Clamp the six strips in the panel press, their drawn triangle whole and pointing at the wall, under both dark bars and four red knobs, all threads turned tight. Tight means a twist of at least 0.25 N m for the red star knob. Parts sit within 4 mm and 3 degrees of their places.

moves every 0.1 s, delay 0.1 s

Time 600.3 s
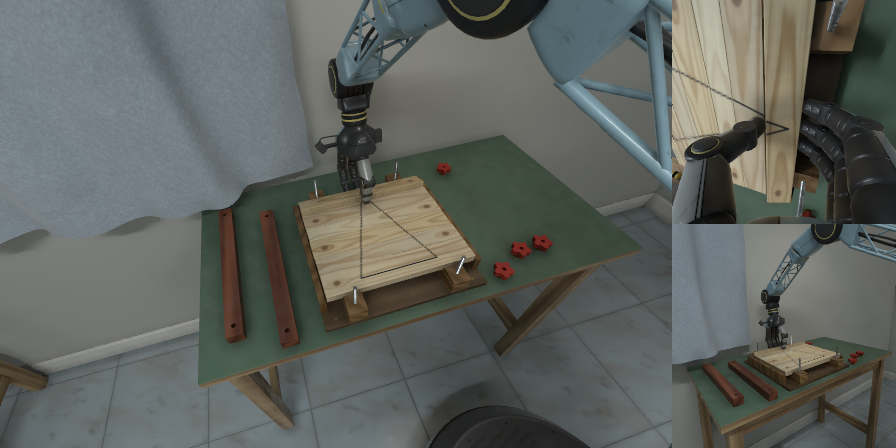C547 R509635403508596474472528592045t500464675i530532678m500532678r470532678e537505331

Rt500498500i500502500m500502500r500502500
Rt500498500
hold
hold
R500494500
R500487499
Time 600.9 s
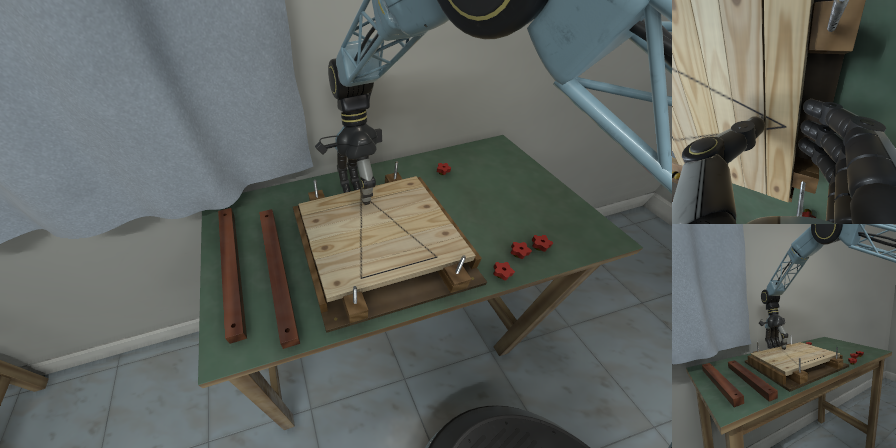C547 R509635403508596474472527592049t500462675i530534678m500534678r470534678e537505331

R497475497500497500500t500501500i500502500m500501500r500502500
R492468493501493501500i500498500m500499500r500498500
R480471482503484501500t500504501i500498500m500498500r500498500
R469479471505475502500t500504500i500497500r500497500
R456489461506467503500t500500501i500499500m500499500r500499500e482474462
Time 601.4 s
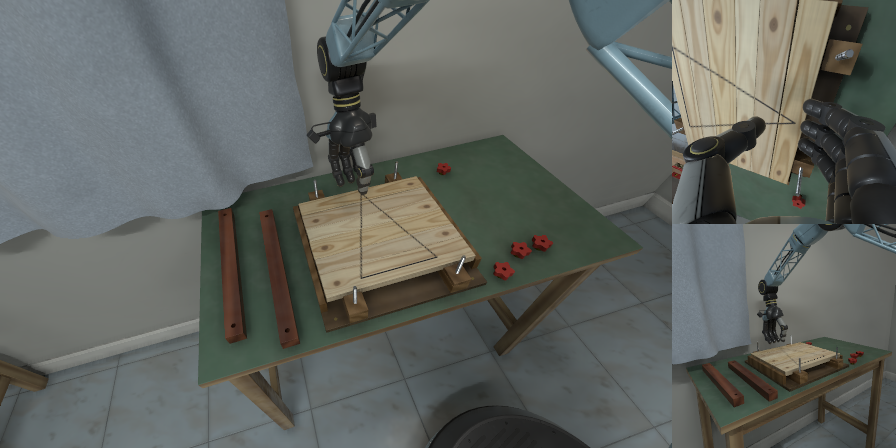C547 R504622398510597478457524587046t500463676i530532678m500533678r470533678e538496325

R452496456506461504500t500502500
R450500454506459505500
R451500454505459506500
R452500455504460507500t500501500
R452502456503461507500
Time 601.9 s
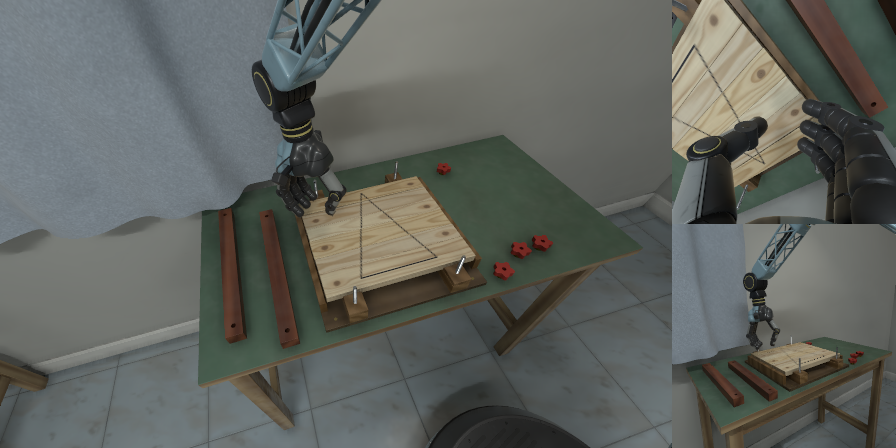C547 R480621374510599496408511539044t500465676i530532678m500532678r470532678e532483306

R456509460501464507500
R461515465500468507500
R469522471500473506500
R475524477500479505500e493510504
R483519485499487504500e494510504
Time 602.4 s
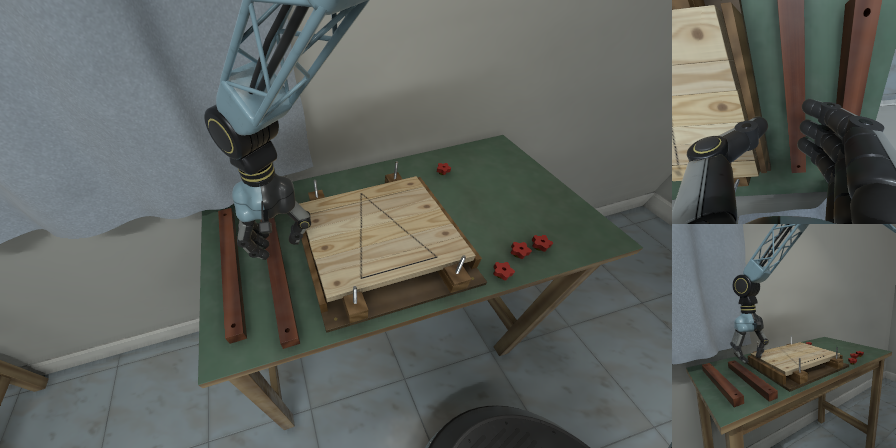C547 R461628354499600500402499480043t500466676i530532678m500532678r470532678e531481301

R492513493499493502500e497507504
R498506498
hold
hold
hold
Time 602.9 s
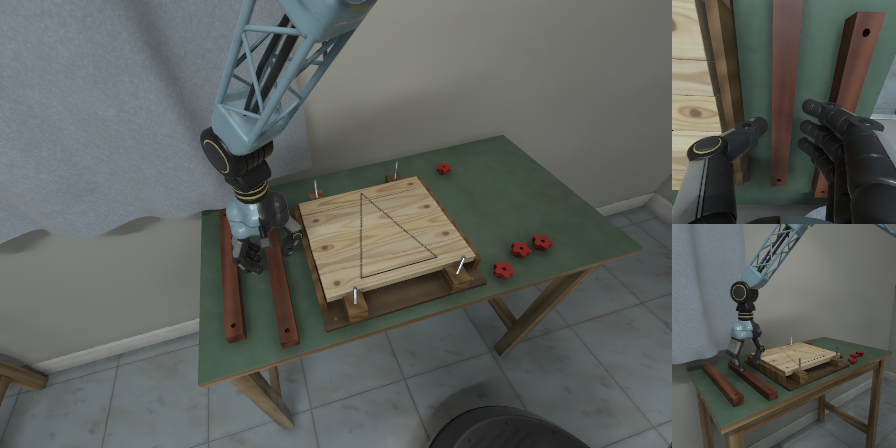C547 R457633351497600499404497471043t500466676i530532678m500532678r470532678e528484303

R500504500
R500510500
R500518501
R500522501
R500523501
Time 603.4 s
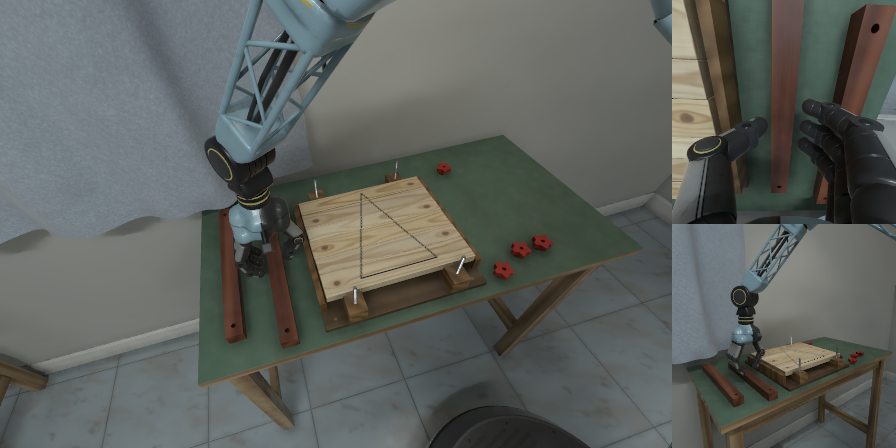C547 R457638351497600499404497471043t500466676i530532678m500532678r470532678e527487304

R500519500
R501513500
R501507500
hold
R500501500
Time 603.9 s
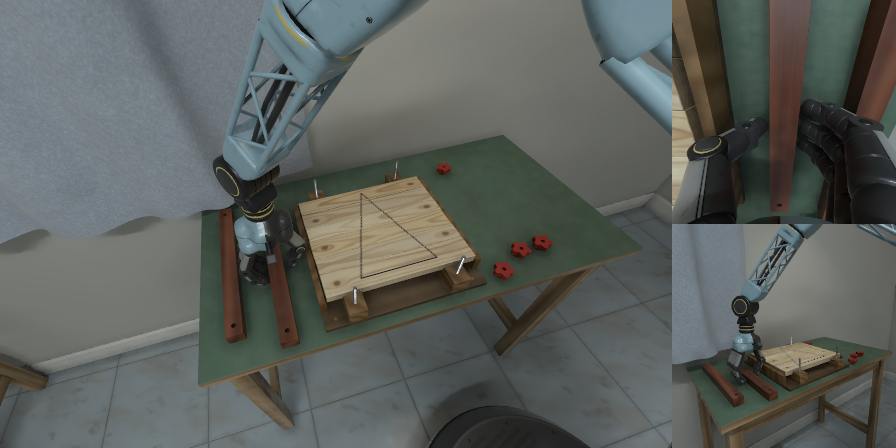C547 R457645352497600499404497471043t500466676i530532678m500532678r470532678e524492306

Rt500502500i500498500m500499500r500498500
Rt500505500i500495500m500495500r500495500
Ri500495500r500495500
Rt500505500i500495500m500496500r500495500
Rt500501500i500496500m500496500r500496500
Rt500504499i500498500m500499500
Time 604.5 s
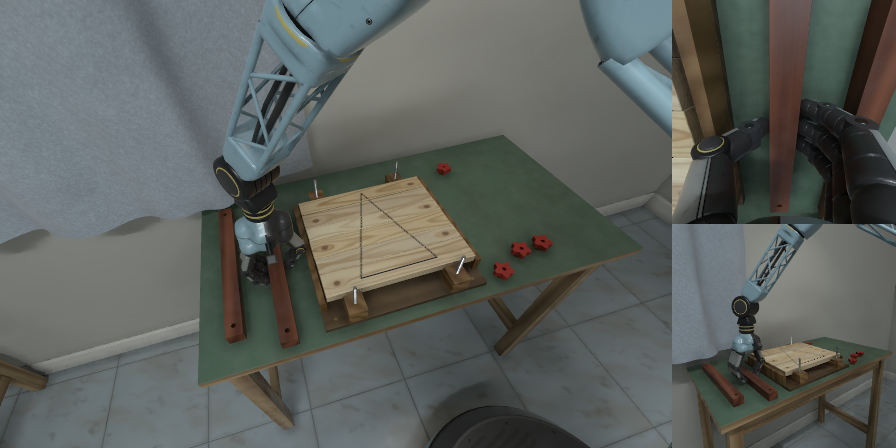C547 R457646352497600499404497471034t500470676i530526678m500527678r470526678e524492306

Rt500513496i500494498m500494499r500494498
Rt500522492i500490496m500491497r500490496
hold
Rt500520493i500489497m500491497r500489497
Rt500519493i500490497
Rt500518494
Rr500490497
hold
R500494500
R501488500
R503476500
R507466502
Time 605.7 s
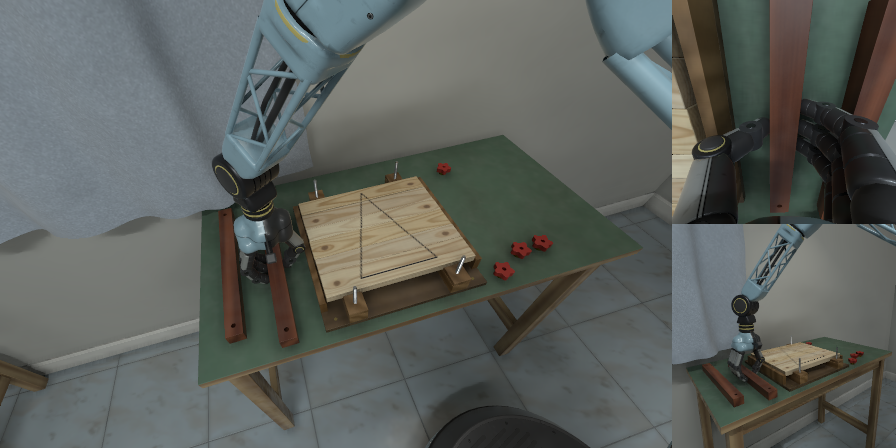C547 R457644352497600499404497471031t500472675i530526678m500526677r470526678e525491306

R515458505
R526456508
R538459512
R547464514
R552471516e535472498
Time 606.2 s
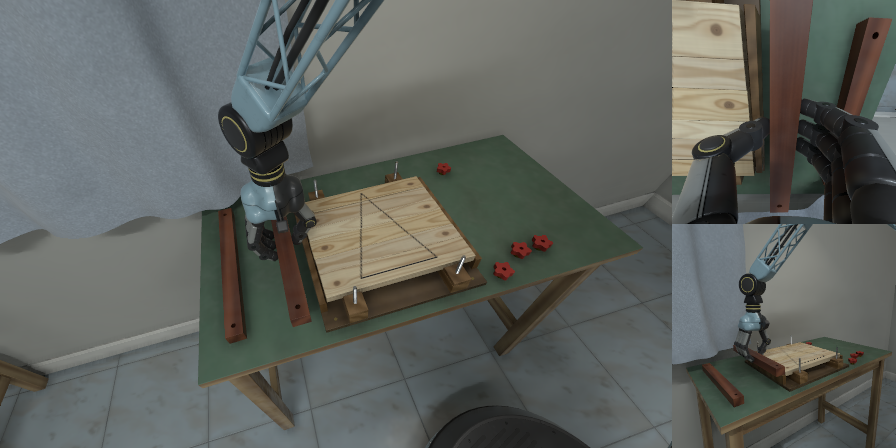C547 R467624355497600499404497471031t500472675i530526678m500526677r470526678e537476303

R552476515e532476499
R542487512e524485501
R530497509e515493504
R515505505e505500504
R506507502e499503504
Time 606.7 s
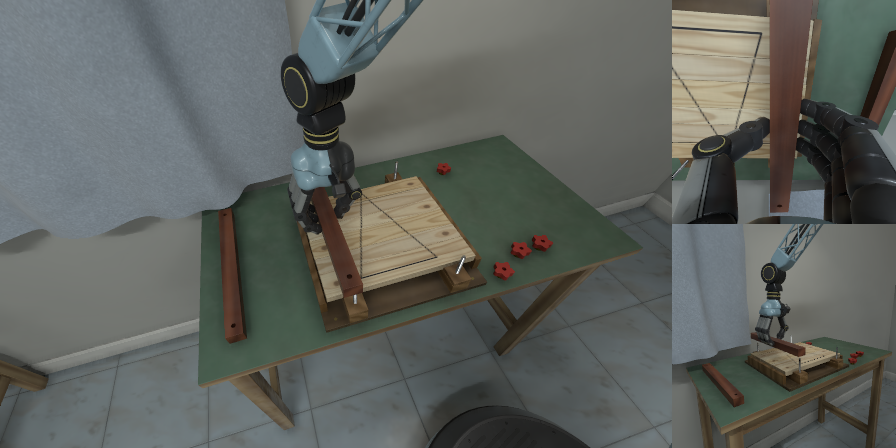C547 R490615363496600499404496471031t500472675i530526678m500526677r470526678e552466304

R501505500e498503502
Re499501500
hold
hold
R500500500
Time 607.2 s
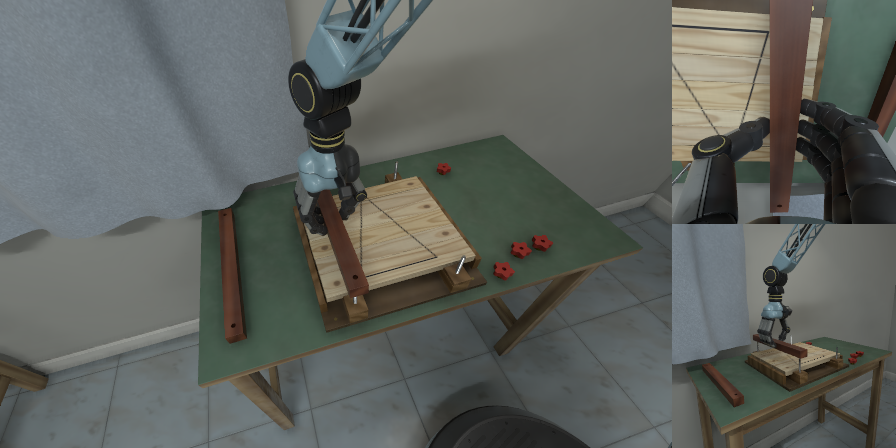C547 R492617364497600499404497471031t500472675i530526678m500526677r470526678e552467305

R500501501
R499503501
R499504500
R500505500
R501506500
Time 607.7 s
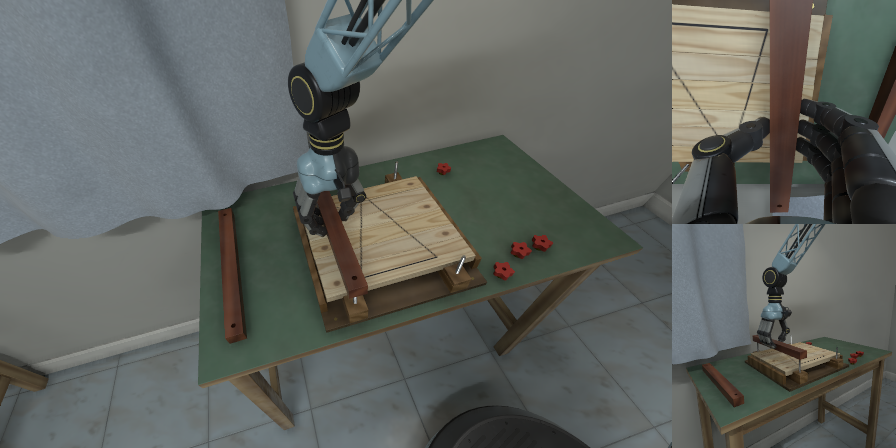C547 R491618364497600499404497471031t500472675i530526678m500526677r470526678e551467306

R500506500500500501500
R500504500
R500501500
hold
hold
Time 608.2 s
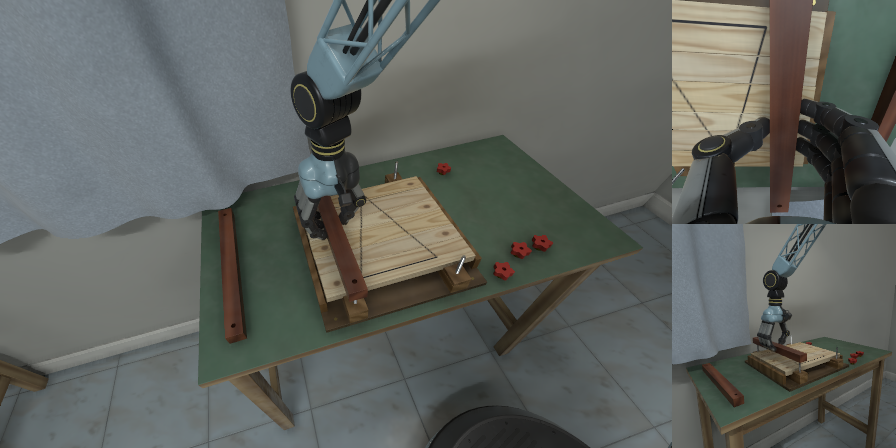C547 R491621364496600499404496471031t500472675i530526678m500526677r470526678e551469307

R501503500
R501507500
R500513500
R500515500
R500515500
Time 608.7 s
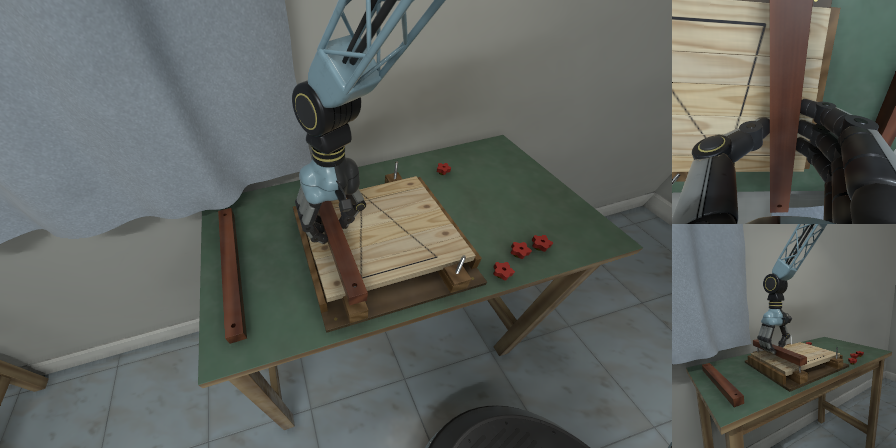C547 R491625364496600499404496471031t500472675i530526678m500526677r470526678e550470309

R500513500
R500508500
R500505500t500513496i500493498m500493498r500492498
Rt500504499i500498500m500498500r500497500
Rt500499500i500501500m500501500r500501500
